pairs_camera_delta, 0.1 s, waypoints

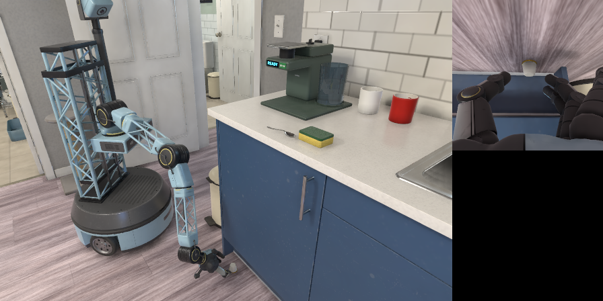R -16 617 1548, 56 48 67, -56 -38 74, 70, tips 0 -46 176, 30 126 155, 0 46 178, -30 47 178. Camera 1319, -3 -89 -45

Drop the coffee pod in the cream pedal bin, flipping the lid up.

position x=+1 y=+0 z=+1 rotation rx=-0.4 ry=+0.4 rz=+0.0 grip=-1 thumb thumb_x=+0 thumb_y=+0 thumb_z=+0 index index_x=+0 index_y=+0 index_z=-1 middle middle_x=+0 middle_y=+0 middle_z=+0 ring ring_x=+0 ring_y=-1 ring_z=+0
